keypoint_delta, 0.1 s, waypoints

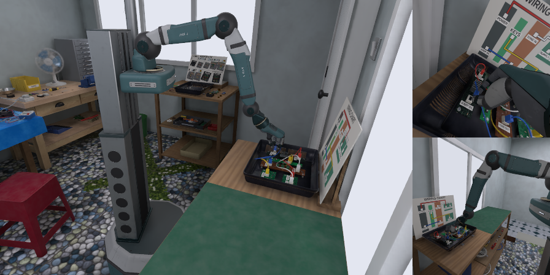R 345 515 1019, 15 97 19, 89 -6 -44, 1, tips 16 35 124, 16 58 125, 6 45 63. Base. Camera 1358, 1 42 91, 100 -2 0

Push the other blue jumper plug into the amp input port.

R507504511497501494490502500t500509497i501492497m500500500 B500500500
